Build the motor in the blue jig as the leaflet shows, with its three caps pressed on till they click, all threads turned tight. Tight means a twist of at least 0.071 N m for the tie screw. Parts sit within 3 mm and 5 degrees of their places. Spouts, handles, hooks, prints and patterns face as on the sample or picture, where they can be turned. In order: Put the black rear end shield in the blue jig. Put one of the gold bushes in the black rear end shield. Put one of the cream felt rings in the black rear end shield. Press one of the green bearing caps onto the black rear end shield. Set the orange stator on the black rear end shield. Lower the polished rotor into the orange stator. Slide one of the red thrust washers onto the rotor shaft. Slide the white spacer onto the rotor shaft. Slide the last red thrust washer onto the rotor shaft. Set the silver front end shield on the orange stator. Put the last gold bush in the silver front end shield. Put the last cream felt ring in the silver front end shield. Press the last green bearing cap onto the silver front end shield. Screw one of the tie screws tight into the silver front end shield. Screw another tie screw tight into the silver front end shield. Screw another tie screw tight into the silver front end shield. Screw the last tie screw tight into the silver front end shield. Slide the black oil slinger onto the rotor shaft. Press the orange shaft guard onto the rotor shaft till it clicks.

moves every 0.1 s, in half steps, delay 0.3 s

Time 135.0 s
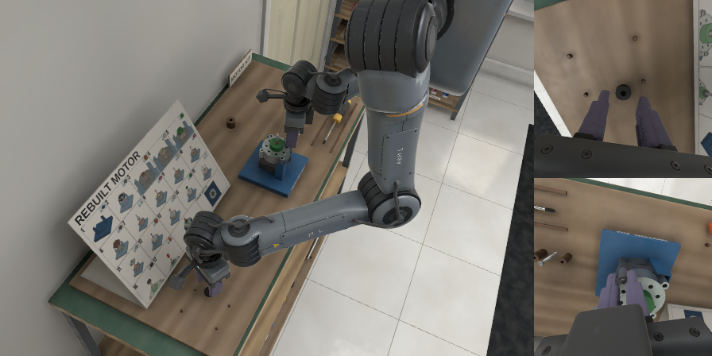C551 R531747476500600500493500400013e603687509 L483764377500600500435500576036e568685386

R500486500500472500500
R500474500500442500500
R500480502500416500500
R500494500500396500500
R500500498500386500500
R500500500500384500500
R500500500498384500500
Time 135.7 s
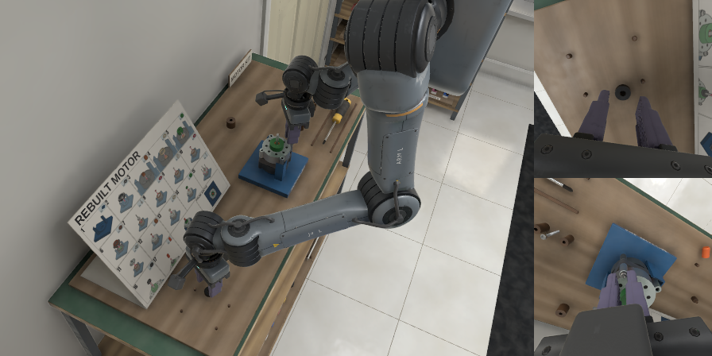C551 R531744476500600500523500403013e603686514 L483764377500600500435500576036e568685386

R500500500498384500500
R500500498500386500500
R500500500500386502500
R500500500500384500500
R500500500500384500500
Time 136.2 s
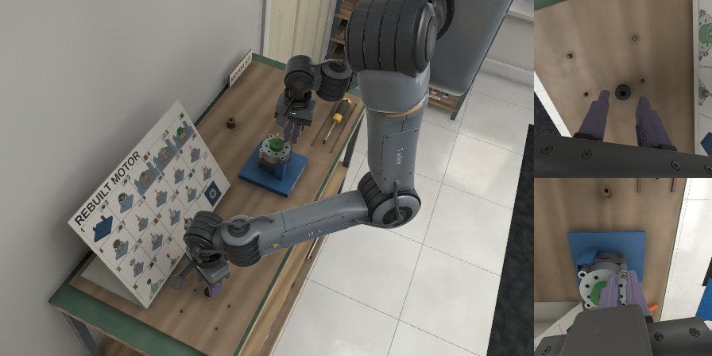C551 R531743476501600500597499474013e610686512 L483764377500600500435500576036e568685386

R498498500500384500500
R500500500500384500500
R500500500500384500500
R500500500500384500500
R500500500500386500500
